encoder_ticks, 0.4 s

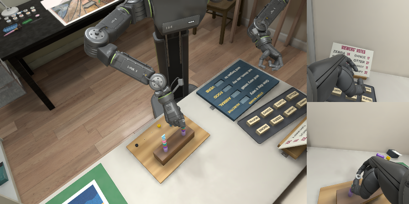R joints 99 44 -119 100 45 -36 103, 613 -146 157, 13 40 -91, 98 -18 6, 4, tips 15 26 90, 15 49 92, 6 37 56, -8 35 50, -18 34 45. L joints 60 79 -77 134 8 -54 146, 521 251 236, 62 -55 -56, -71 -70 -9, 12, tips 14 -22 90, 14 -57 92, 5 -36 62, -8 -34 56, -18 -33 50. Torso joints 719. Base. Camera 1081 -286 906, -64 5 -77, 23 97 -13
3177,2554,689,3184,2565,1643,3225,4,15,26,90,15,49,92,6,37,56,-8,35,50,-18,34,45,2736,2942,1177,3569,2144,1429,3705,12,14,-22,90,14,-57,92,5,-36,62,-8,-34,56,-18,-33,50,719,0,0,2048

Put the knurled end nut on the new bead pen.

3169,2553,691,3180,2557,1644,3230,1,15,29,89,16,45,91,6,37,56,-9,35,50,-17,34,45,2736,2942,1177,3569,2144,1430,3705,12,14,-22,90,14,-57,93,5,-36,62,-8,-34,55,-17,-33,50,720,0,0,2048
